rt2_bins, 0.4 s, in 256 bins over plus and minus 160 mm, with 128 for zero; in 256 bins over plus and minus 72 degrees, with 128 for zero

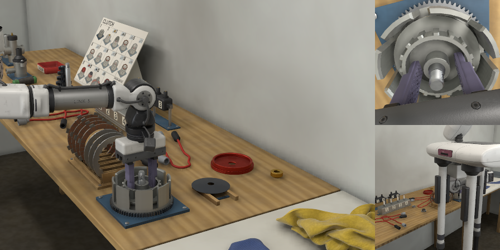R 616 -337 59, 1 0 -100, -95 -31 -1, 46. Base. Camera 418 -1586 648, 23 92 -33, 97 -24 1

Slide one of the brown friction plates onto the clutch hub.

0 128 128 177 128 128 128 149 128 128 128
